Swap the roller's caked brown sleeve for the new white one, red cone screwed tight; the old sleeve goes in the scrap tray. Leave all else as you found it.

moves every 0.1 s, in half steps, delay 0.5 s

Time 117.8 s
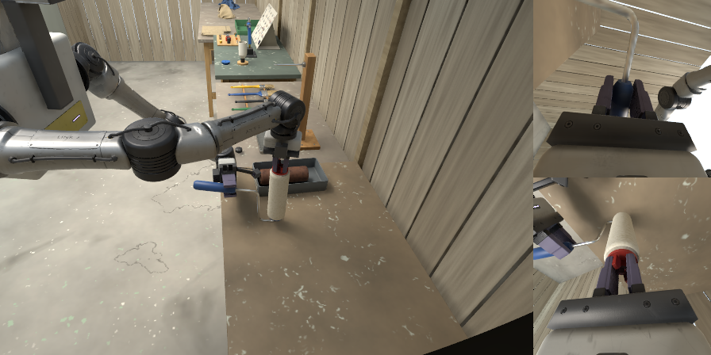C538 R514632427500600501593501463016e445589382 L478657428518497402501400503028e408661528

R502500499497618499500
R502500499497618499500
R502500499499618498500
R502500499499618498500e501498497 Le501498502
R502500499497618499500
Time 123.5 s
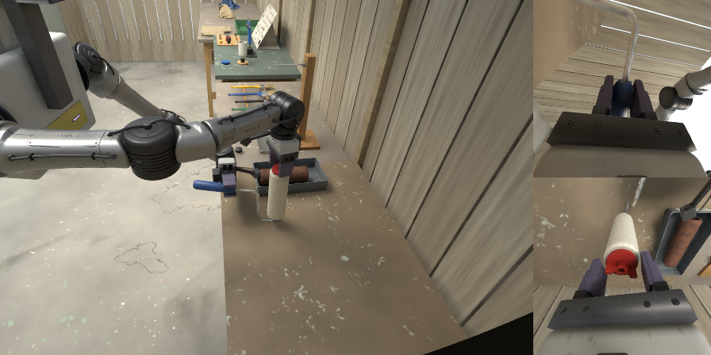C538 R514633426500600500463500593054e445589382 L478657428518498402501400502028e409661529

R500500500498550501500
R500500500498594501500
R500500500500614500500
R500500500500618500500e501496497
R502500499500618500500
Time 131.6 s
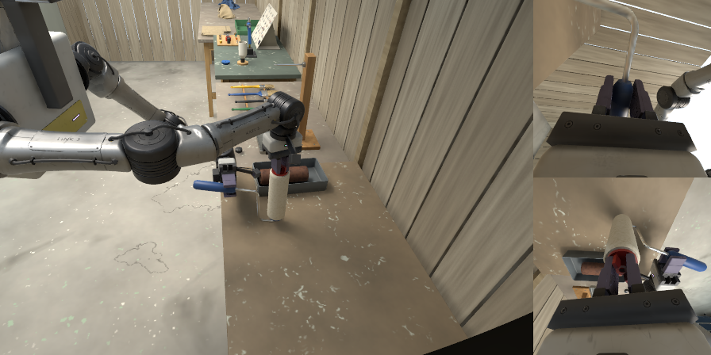C538 R514633426500600501408500460016e445591382 L478657428518498402501400503028e408661528

hold
L500500500500500500500
hold
hold
R500500500500500500534
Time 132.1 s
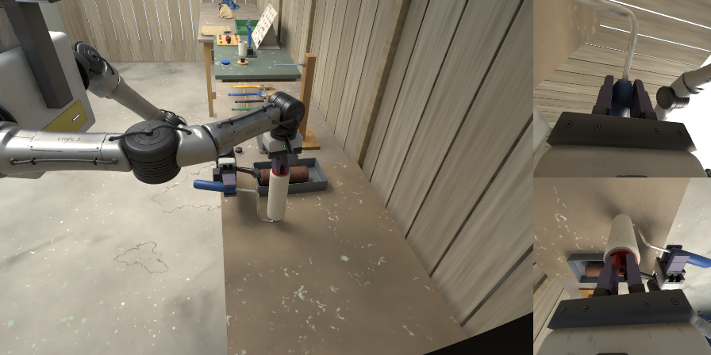C538 R514633426500600501407500464016e445591382 L478657429518497402501400503028e408661528

hold
hold
hold
hold
hold
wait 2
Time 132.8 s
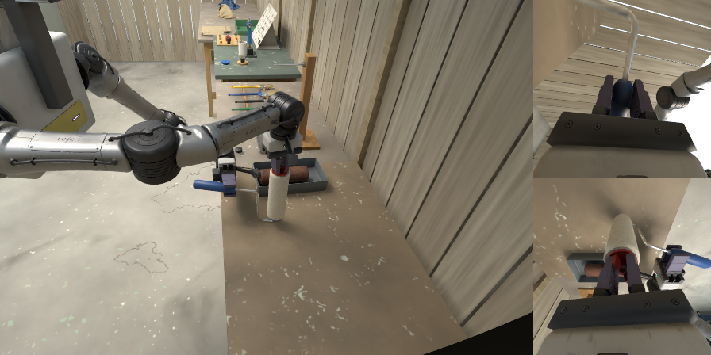C538 R514633426500600501407501464017e445591382 L478657429518497402501400503028e408661528

hold
R502486499
R502464499
R496446484
R485438458
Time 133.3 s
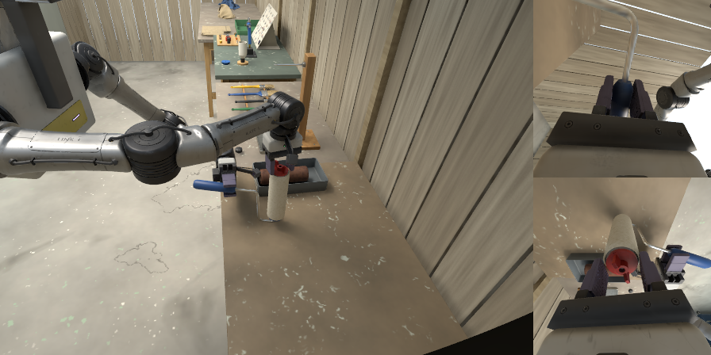C538 R514633426500600501407500464050e445591382 L478657429518497402501400503028e408661528

R474452428 L508494494
R463474404e489494379 L520484483497496499500
R457492392 L541484470504492498500
R454496386 L562498454513488495500
R457498387 L567514451530488493500
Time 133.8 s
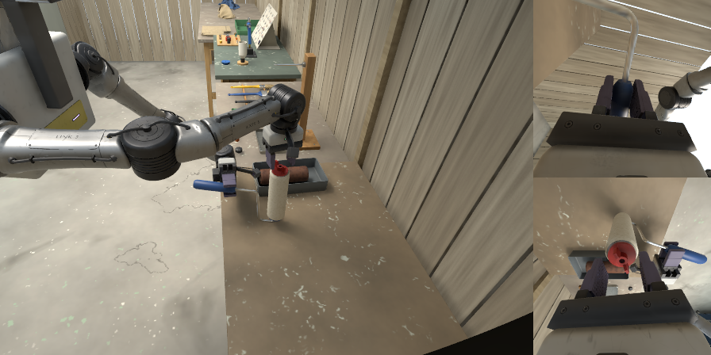C538 R513625424500600501407501464050e445587377 L478657429518497402501400503028e408661528

R457496387 L560528455546490494500
R456496390 L557536463554488494500
R459498395e449500407 L556538468555488494500
R463498409 L552540470554490496500e579400456
R471498432 L549540470555490501500e560420434
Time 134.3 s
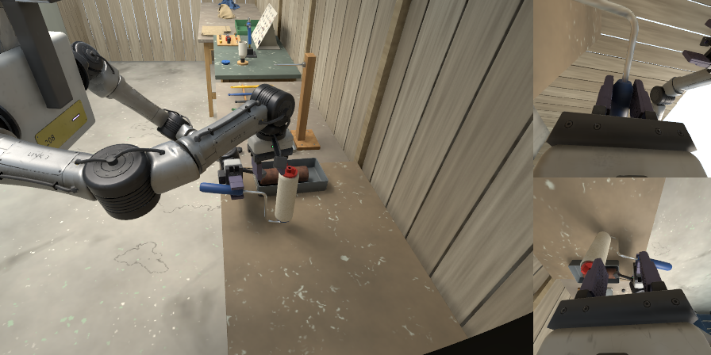C538 R503619398501600501407501464050e439588344 L488656421524504403500400496028e419655522

R485498463 L547542473555490501500e541446420
R495500487 L542546476555490501500e530460410
L535546481555490501500
R500500500 L528542485555492501500
L518538491556494502500
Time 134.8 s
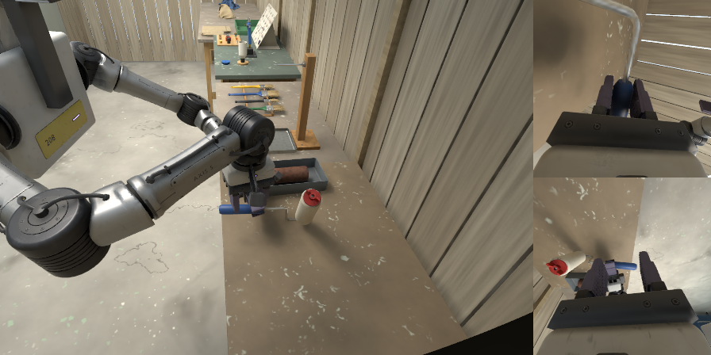C538 R492618371501600501407501464050e426589322 L502666411534548419499414449028e441629512

L507538496554496503500
L503534501549498504500
L500530504545498504500
L497524504536498504500
L498518501529498503500
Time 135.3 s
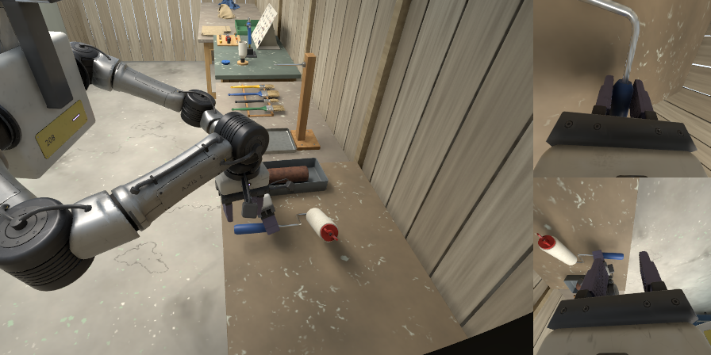C538 R491618367500600501407501464050e425589321 L512678406539581456506451413028e446620486

L498512501517498502500
L497506499507500501500
L499502503
hold
hold
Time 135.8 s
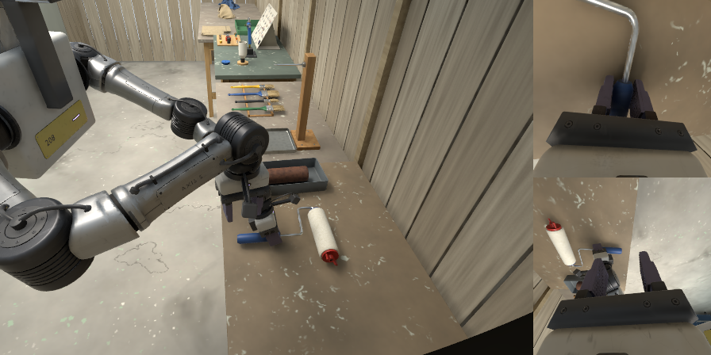C538 R491618367500600501407500464050e425589321 L513686406537593494509490401028e441619463

L498500501501500502532
L498502501
hold
hold
hold
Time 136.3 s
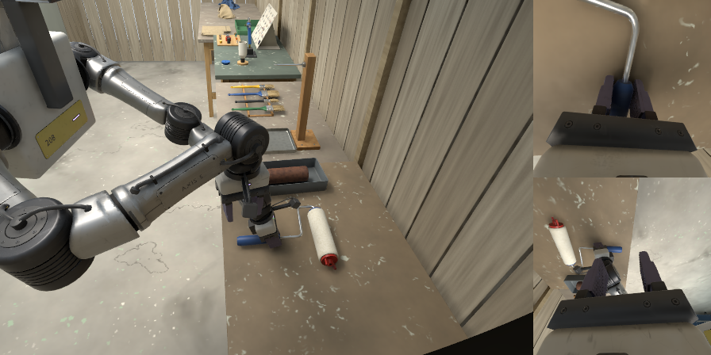C538 R491618367500600501407501464050e425589321 L513687406537593498509495401028e440619461

hold
hold
hold
hold
L496490502
L489472501
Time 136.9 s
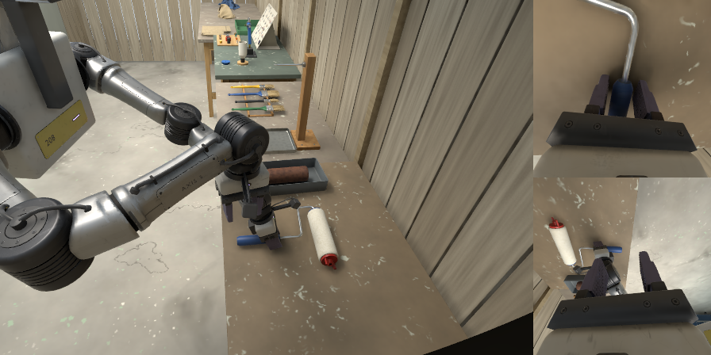C538 R491618367500600501407501464050e425589321 L513687406537593498509495401049e440619461

L482446500e531462551
L473420501
L471404501
L473400501
L478414500
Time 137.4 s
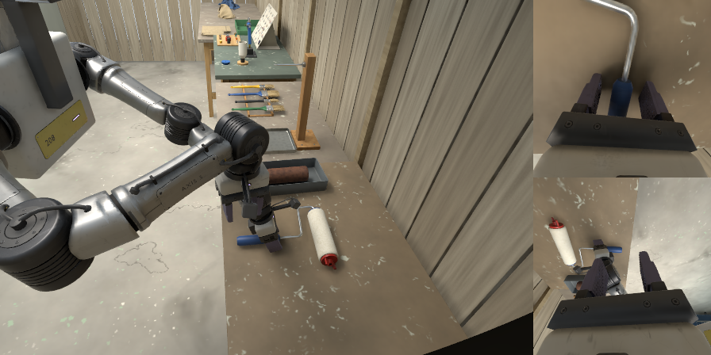C538 R490618367500600501407500464050e425589321 L512686406536593499509495401060e442618464

L484436499e510458519
L491462500
L497484499
hold
hold
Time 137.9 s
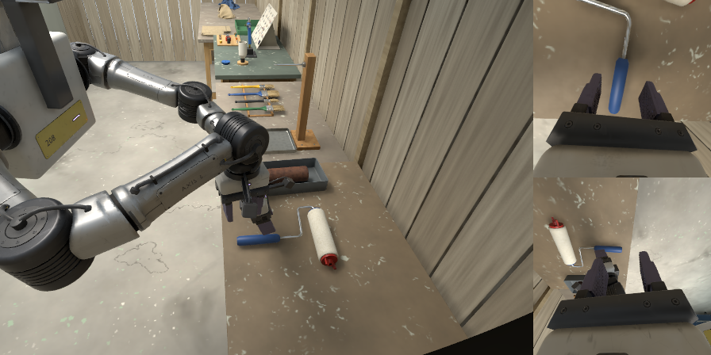C538 R491618368500600501407501464050e425589321 L505663407537593499509495401060e449604478

hold
hold
hold
hold
hold
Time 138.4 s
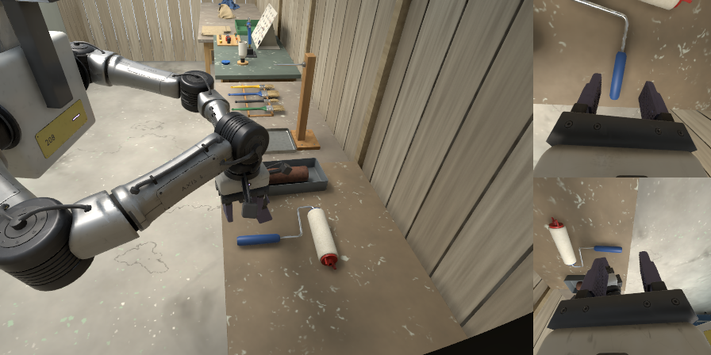C538 R491618367500600501407501464050e425589321 L504657407537593499509495401060e450600479

hold
hold
hold
hold
hold
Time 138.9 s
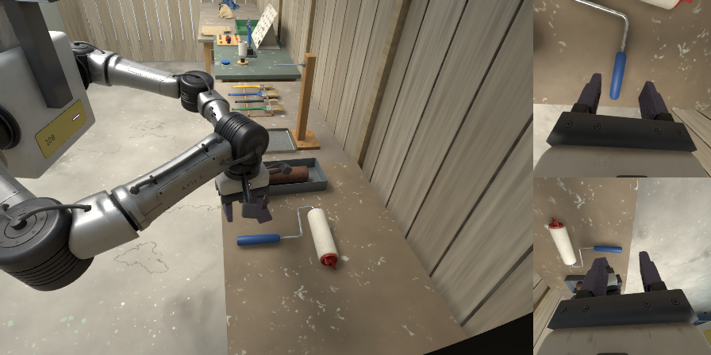C538 R491618367500600501407501464050e425589321 L504657407536593499509495401060e450600479

hold
hold
hold
hold
hold
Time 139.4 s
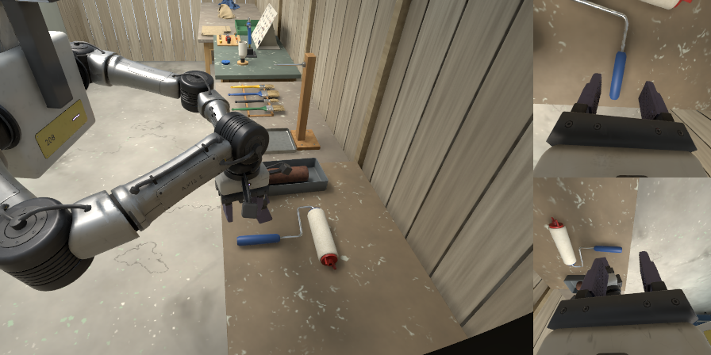C538 R491618367500600501407501464050e425589321 L504657407536593499509495401060e450600479

done
